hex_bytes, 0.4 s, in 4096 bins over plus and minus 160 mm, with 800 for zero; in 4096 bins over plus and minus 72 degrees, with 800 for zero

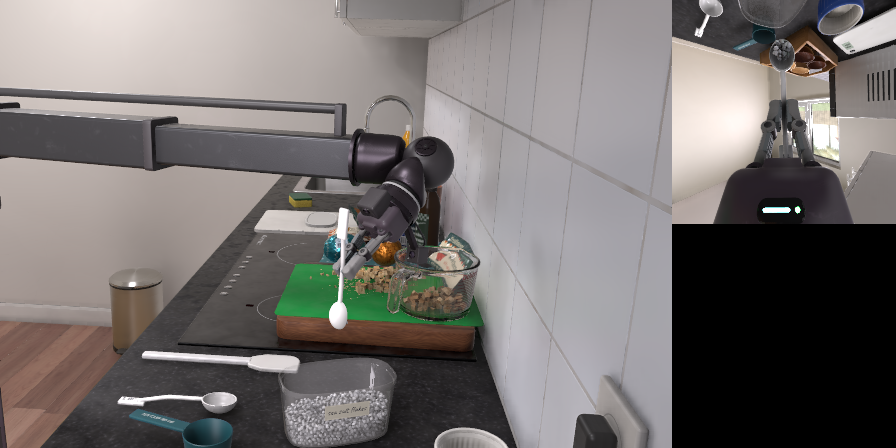R 21 260 788, -57 64 -51, 66 -1 -75, 5. Camera 1401, 1 25 97, 100 -3 0

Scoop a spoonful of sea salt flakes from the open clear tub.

8327FD86F80486B7FCFFF
